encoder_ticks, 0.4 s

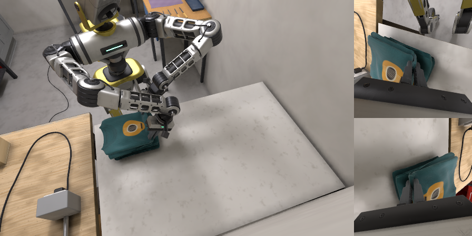R joints 96 -9 -118 63 104 -98 -101, 444 -25 95, -11 -50 -86, -18 -84 51, 6. L joints 101 33 -119 125 95 -36 71, 301 6 94, -11 -50 -86, 19 84 -51, 7. Torso joints 380. Base. Camera 873 -118 856, -49 27 -83, 51 86 -3
3144,1949,708,2763,3231,933,898,6,3198,2427,693,3467,3133,1633,2852,7,380,0,0,2048

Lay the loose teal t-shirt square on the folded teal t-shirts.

3128,1912,688,2713,3234,928,882,6,3181,2451,678,3470,3114,1655,2843,5,381,0,0,2048
